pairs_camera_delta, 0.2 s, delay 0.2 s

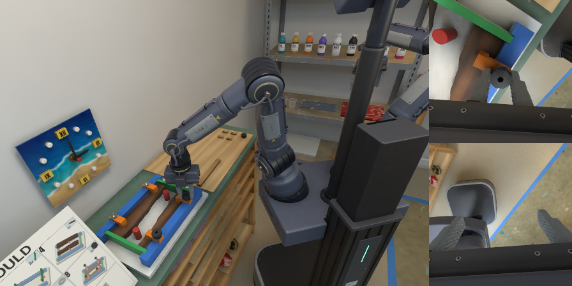R 661 -250 1097, 7 83 56, 98 -17 12, 110. L -100 183 885, 7 83 56, 100 -3 -9, 29. Base. Camera 1591, -7 -83 -56

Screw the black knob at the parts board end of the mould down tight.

R: position x=+0 y=+0 z=+0 | L: position x=+0 y=+1 z=+0 rotation rx=+3.9 ry=+41.2 rz=+27.5 grip=-29 | base forward=+0 left=+0 turn_left=+0.0
